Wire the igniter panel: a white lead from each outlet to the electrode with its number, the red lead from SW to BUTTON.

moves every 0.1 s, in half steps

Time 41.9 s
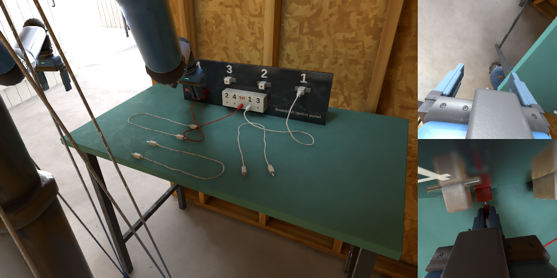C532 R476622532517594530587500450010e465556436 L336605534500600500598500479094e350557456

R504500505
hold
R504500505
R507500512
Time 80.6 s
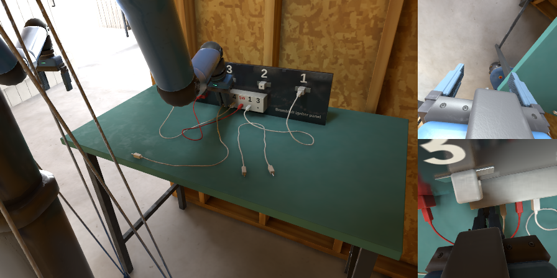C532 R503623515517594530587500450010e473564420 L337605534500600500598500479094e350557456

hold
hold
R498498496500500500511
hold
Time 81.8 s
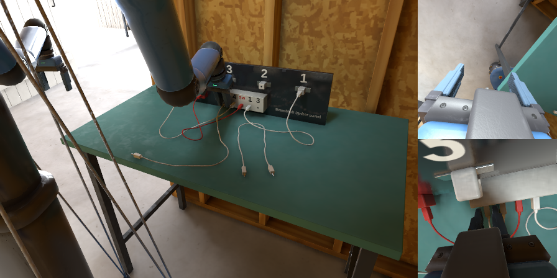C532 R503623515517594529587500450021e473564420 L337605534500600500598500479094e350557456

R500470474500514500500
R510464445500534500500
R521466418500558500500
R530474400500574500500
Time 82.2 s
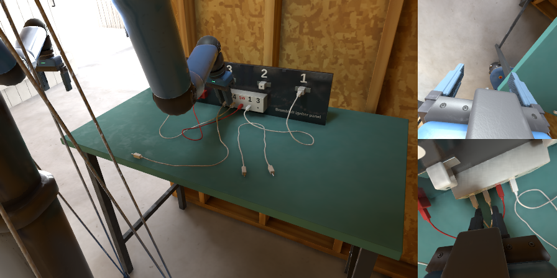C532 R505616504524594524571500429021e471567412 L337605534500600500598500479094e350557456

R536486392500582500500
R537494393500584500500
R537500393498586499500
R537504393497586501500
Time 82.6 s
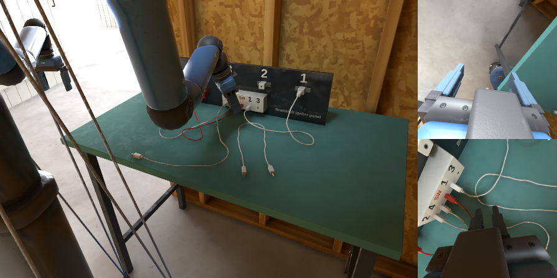C532 R513614480534594506516500401021e469570401 L337605534500600500598500479094e350557456

R536506395500586500500
R536506395498586499500
R535508393498586499500
R531510396498586499500
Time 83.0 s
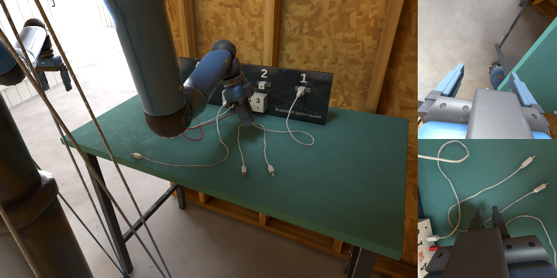C532 R521616457530594484453500412021e469571395 L337605534500600500598500479094e350557456

R530510397498584499500
R531512398500584500500
R529518402500582500500
R524520413497574501500
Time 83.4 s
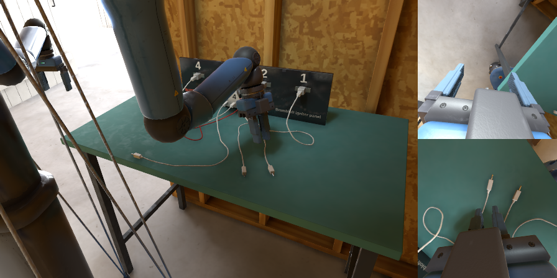C532 R528619435514594470409500458021e469571391 L337605534500600500598500479094e350557456

R521522428497562501500
R515524452500542500500
R509522472500524500500
R503512488
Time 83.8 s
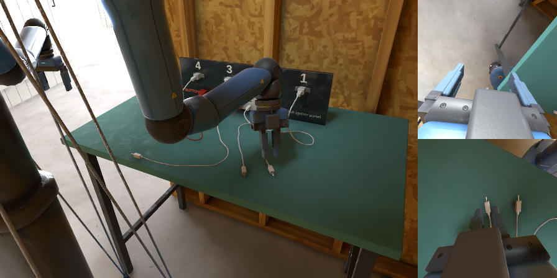C532 R531624424502594466400499491021e470571390 L337605534500600500598500479094e350557456

hold
hold
hold
R502512501
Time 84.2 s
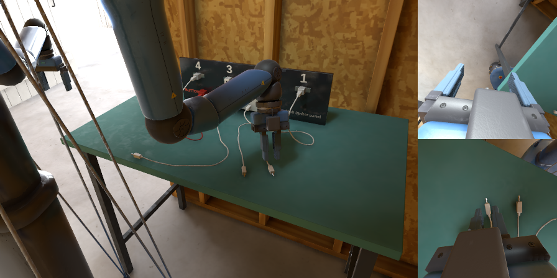C532 R531624423502594466400499491021e470571390 L337605534500600500598500479094e350557456

R502526501
R499532502500498500500
R499532502
R500526500
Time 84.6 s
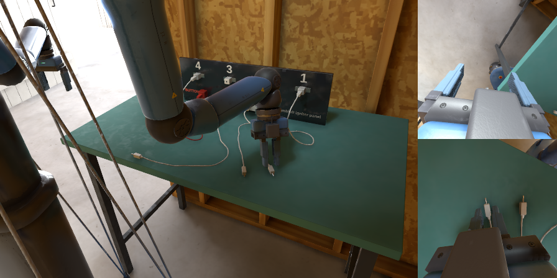C532 R531631424503594466400500490021e470571390 L337605534500600500598500479094e350557456

R500516500
hold
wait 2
R500500500500500500478
hold
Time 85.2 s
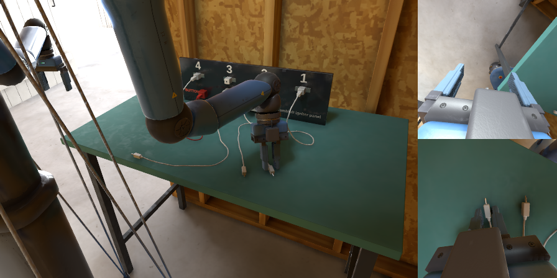C532 R531633424503594466400500490021e470571391 L337605534500600500598500479094e350557456

hold
hold
hold
hold
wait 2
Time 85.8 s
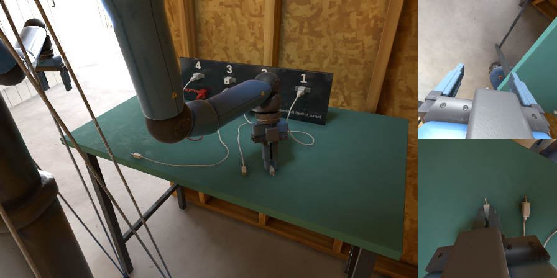C532 R531633424503594466400500490010e470571391 L337605534500600500598500479094e350557456

R499484502500496500500
R500466507500490500500
R500454522500472500500
R498450539500452500500
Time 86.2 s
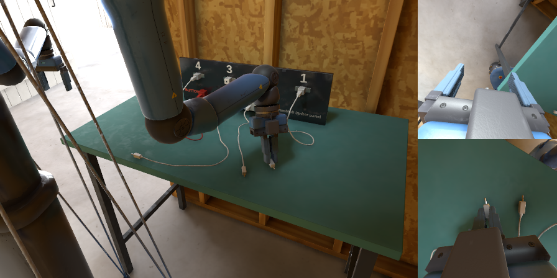C532 R531626426507594467402500480010e470571390 L337605534500600500598500479094e350557456

R496458553500436500500
R496472560500426500500
R496484564500422500500
R496492564500422500500
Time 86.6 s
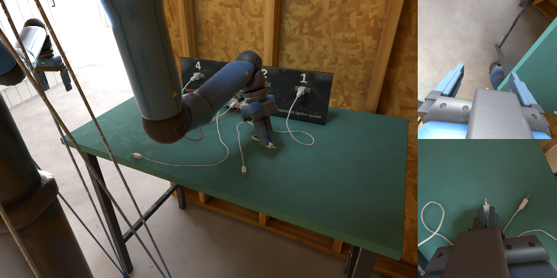C532 R530620437521594473422500438010e468571391 L337605534500600500598500479094e350557456

R496494567500422500500
R496494567502424501500
R494492568502424501500
R492492569500422500500
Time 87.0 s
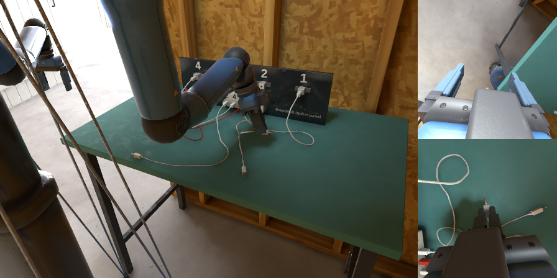C532 R529618454533594492477500403010e468571391 L337605534500600500598500479094e350557456

R491492571500422500500
R491492571502422501500
R493494572502422501500
R493494572500422500500
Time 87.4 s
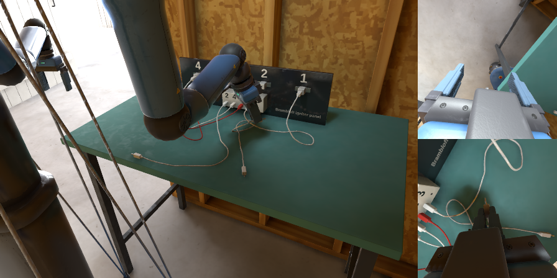C532 R527617470532594512536500407010e469571394 L337605534500600500598500479094e350557456

R494498575500422500500
R496506579502426501500
R502518576500438500500
R508526568500452500500
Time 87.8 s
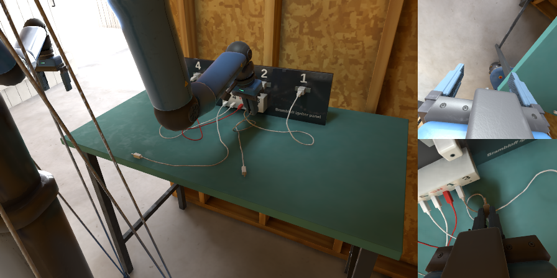C532 R526618487521594526579500439010e474569402 L337605534500600500598500479094e350557456

R511524548500472500500
R510520528502488501500
R505510511
hold
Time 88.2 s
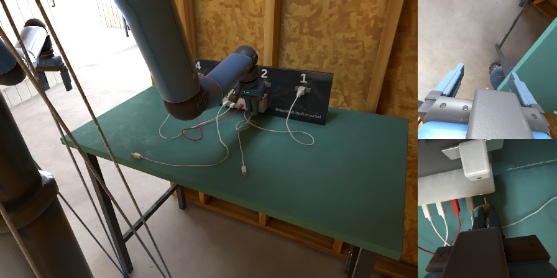C532 R528623495517594529587500450010e478567408 L337605534500600500598500479094e350557456

hold
R498500499
hold
R502500504
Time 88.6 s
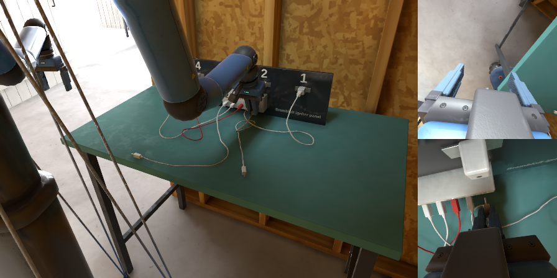C532 R528623494517594530587500450010e478567408 L337605534500600500598500479094e350557456

R504500508501500498500
R506500509
R506500509
R507498512
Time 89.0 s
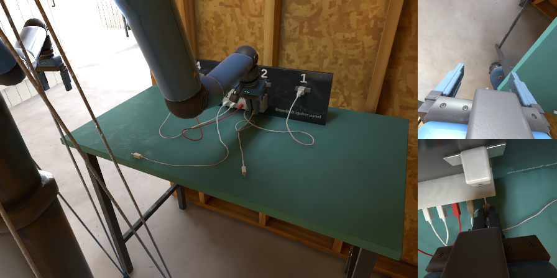C532 R529623496517594530587500450010e478567409 L337605534500600500598500479094e350557456

R509498516
R513500520
R515502524504500498500
R515502524
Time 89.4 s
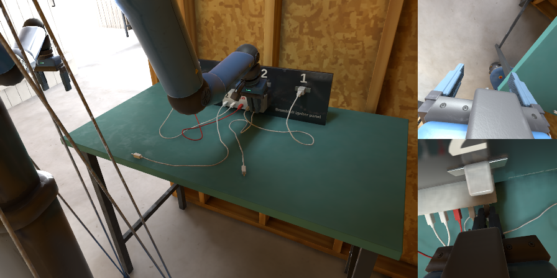C532 R530623498517594530587500450010e480566412 L336605534500600500598500479094e350557456

R517502528
R517502528
hold
R508502513
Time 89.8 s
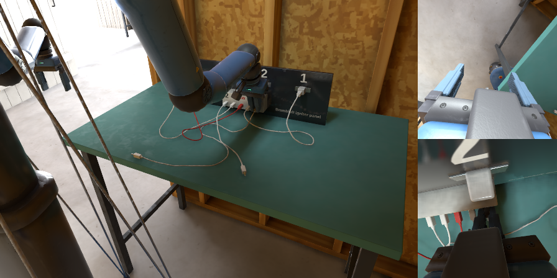C532 R531623499517594529587500450010e481565414 L336604533500600500598500479094e350557456

R504500505501500498500
R500500500500500500500
R498500496
R498500496500500500500
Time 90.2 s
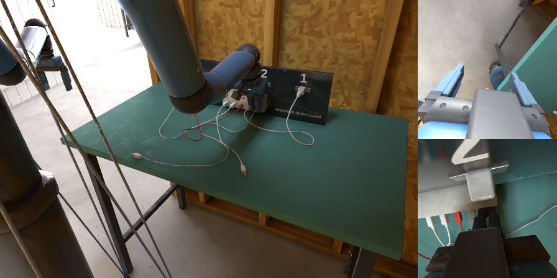C532 R531623499517594530587500450010e480566412 L337605534500600500598500479094e350557456

hold
hold
hold
R497500498500500500511
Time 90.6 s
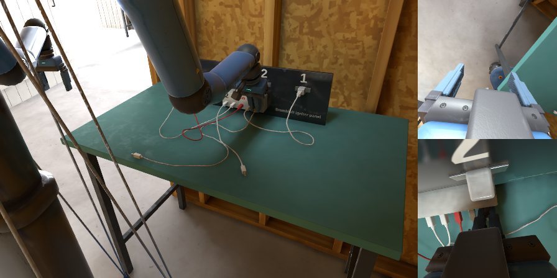C532 R530623499517594530587500450010e480566412 L337605534500600500598500479094e350557456

hold
R498500496
hold
hold
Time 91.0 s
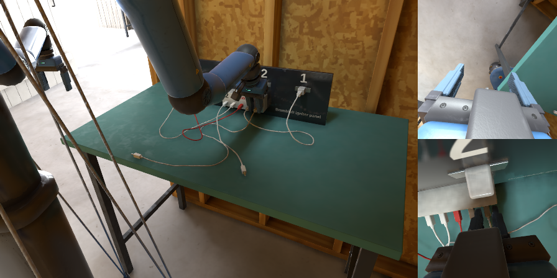C532 R530623499517594530587500450021e480566412 L337605534500600500598500479094e350557456

hold
hold
hold
R497486491500506500500
R493470478499514502500
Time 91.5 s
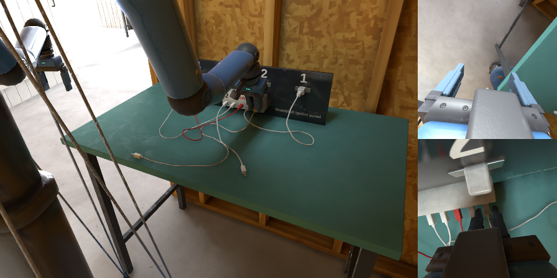C532 R530622498518594529586500448021e479566411 L337605534500600500598500479094e350557456

R487464455499534502500
R482466430499558502500
R480476417497574501500
R481486413497582501500
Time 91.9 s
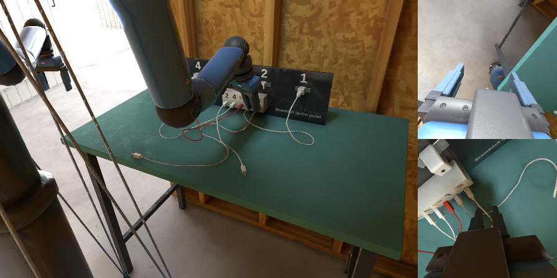C532 R527615484526594520560500420021e474569403 L337605534500600500598500479094e350557456

R481494413498584503500
R483500414498586503500
R481504416498586503500
R480506417501584503500
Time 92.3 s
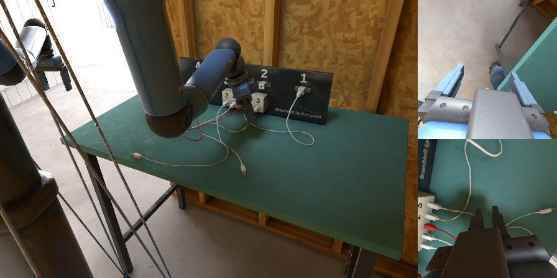C532 R522615463530595497491500400021e469571395 L337605534500600500598500479094e350557456

R479508416501584503500
R478508418501584503500
R478508418501584503500
R477512420501584503500
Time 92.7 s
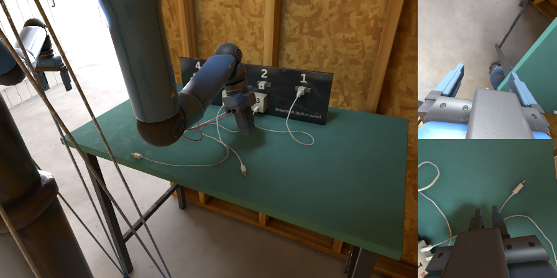C532 R517616445521596482433500425021e466571388 L337605534500600500598500479094e350557456

R477514422502584501500
R476518424502582501500
R478520432502574501500
R482522445502560501500
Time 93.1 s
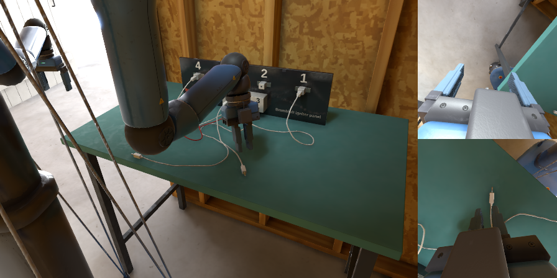C532 R513621430507597475403500475021e461571381 L337605534500600500598500479094e350557456

R487522462500540500500
R492522480500524500500
R498514492
R501504498500502500500
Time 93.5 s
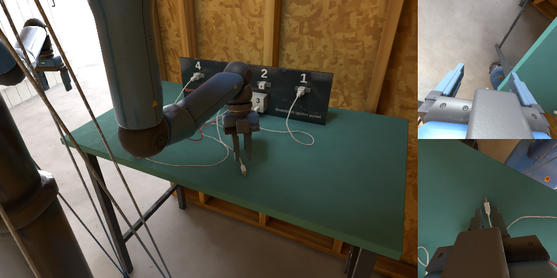C532 R511624425502597474400500491021e459571379 L337605534500600500598500479094e350557456

hold
hold
R500512500500500500500
R502526501500502500500
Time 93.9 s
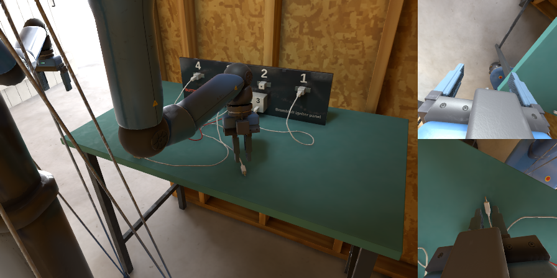C532 R511625425502597474400500491021e459571379 L337605534500600500598500479094e350557456

R502532501
R502532501
R500526500
R500516500
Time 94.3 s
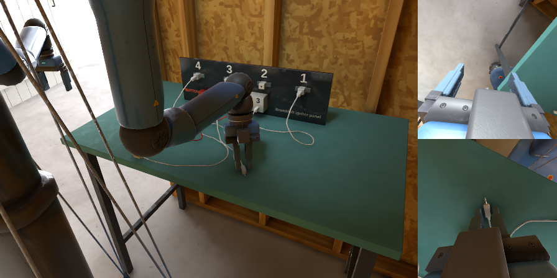C532 R512632426502597474400500492021e459571379 L337605534500600500598500479094e350557456

hold
hold
R499500497
hold
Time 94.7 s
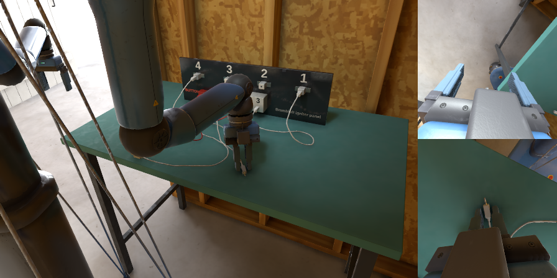C532 R512633425502597474400500492021e459571379 L337605534500600500598500479094e350557456

R500500500
hold
R500500500500500500478
hold
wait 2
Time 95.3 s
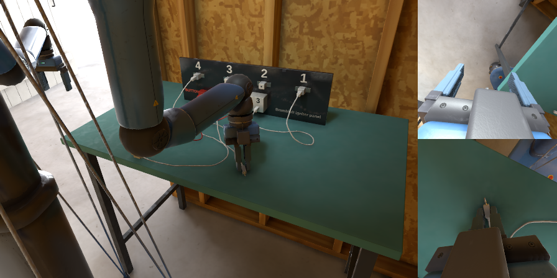C532 R512633426502597474400500492011e459571379 L337605534500600500598500479094e350557456

hold
hold
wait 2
R499482504500496500500
R497464515500486500500
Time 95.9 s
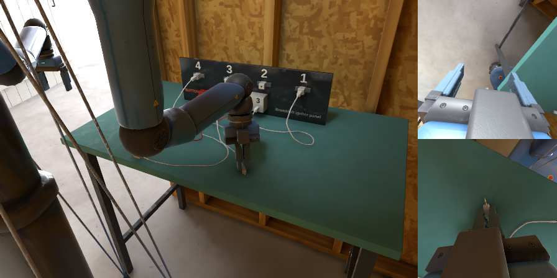C532 R512633426502597474400500491010e459571379 L337605534500600500598500479094e350557456

R495452540500464500500
R492446567500440500500
R491450583499426502500
R488456590499418502500
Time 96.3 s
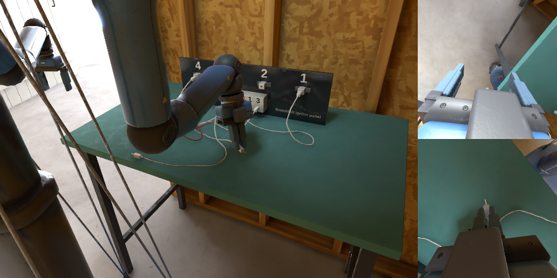C532 R510622436511597477409500458010e463571383 L337605534500600500598500479094e350557456

R487464595500416500500
R487470595502416501500
R486474594502416501500
R485474595502416501500
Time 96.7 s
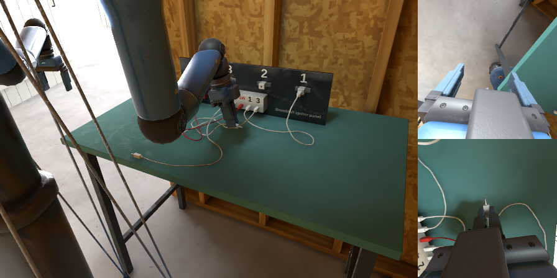C532 R507614460524597489459500409010e467571392 L337605534500600500598500479094e350557456

R485476595500416500500
R484478597500416500500
R484478600502414501500
R484478600502414501500
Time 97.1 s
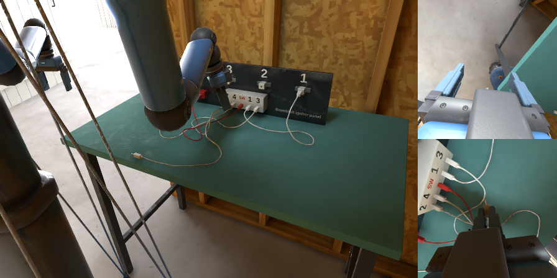C532 R503609482525597506523500403010e469569403 L337605534500600500598500479094e350557456

R486478601500416500500
R486478604500418500500
R492482598502426501500
R497486587502438501500
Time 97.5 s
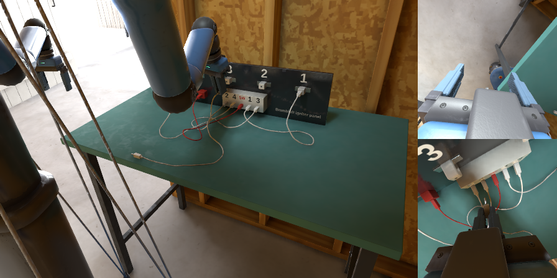C532 R500604504517597519575500434010e472565417 L337605534500600500598500479094e350557456

R504492563500460500500
R508498539500480500500
R505500518
R502498504
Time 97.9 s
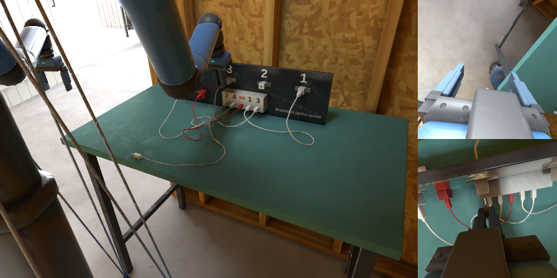C532 R501604514513597522587500450010e474562425 L337605534500600500598500479094e350557456

hold
hold
R501500503
R504500508501500498500
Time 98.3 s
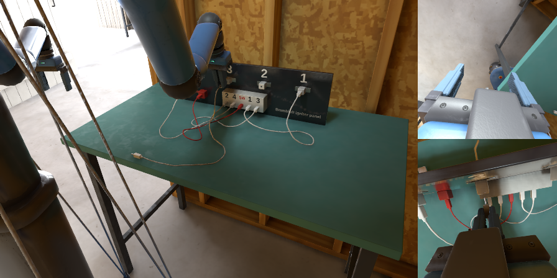C532 R501604514513597522586500450010e474561425 L337605534500600500598500479094e350557456

R506498509
R506500509
R507500512
R508498513
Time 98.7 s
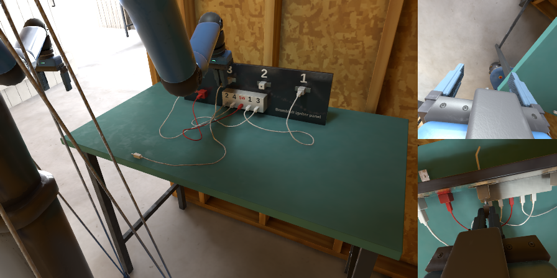C532 R502603516513597522587500450010e475560427 L337605534500600500598500479094e350557456

R512500518503500499500
R514500522
R513500523
R515500524504500498500
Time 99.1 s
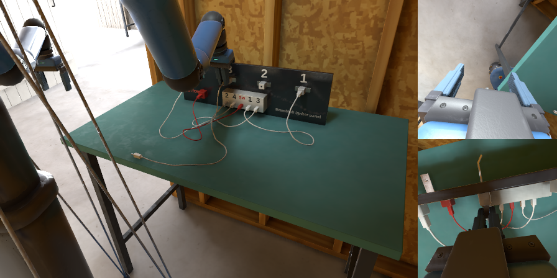C532 R503603519513597522587500450010e476559430 L336604534500600500598500479094e350557456

hold
hold
R508500513
R504500505503500499500
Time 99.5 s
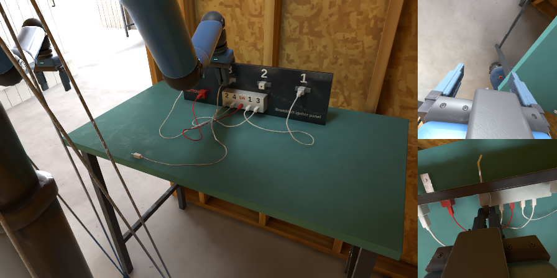C532 R503603519513597522587500450010e476559430 L336604533500600500598500479094e350557456

R500500500
R498500496500500500500
hold
hold
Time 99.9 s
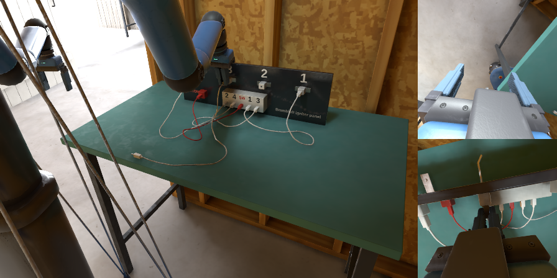C532 R503603519513597522587500450010e476559429 L337605534500600500598500479094e350557456

hold
hold
R498500496500500500511
hold
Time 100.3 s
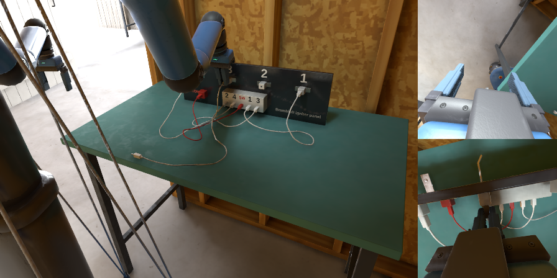C532 R503603519513596523587500450010e476559429 L337605534500600500598500479094e350557456

hold
hold
hold
hold
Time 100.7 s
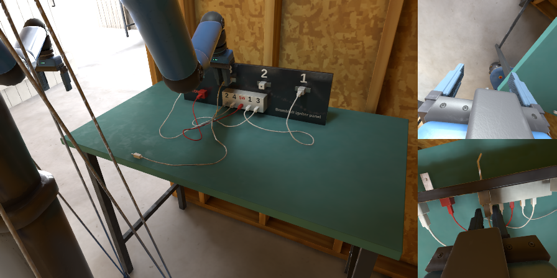C532 R503603518513597523587500450021e476559429 L337605534500600500598500479094e350557456

hold
hold
R494488494500498500500
R485476483500494500500
R462474463500482500500
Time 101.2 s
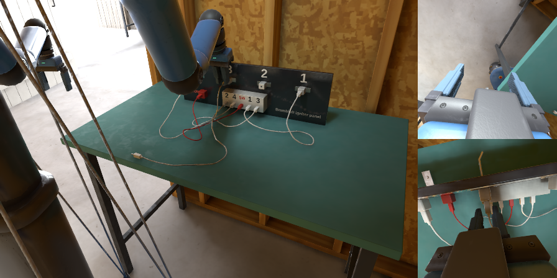C532 R502601517513597523588500452021e475560427 L337605534500600500598500479094e350557456

R439478443502468501500
R425492429503456499500
R415504422503448499500
R409516420503446499500
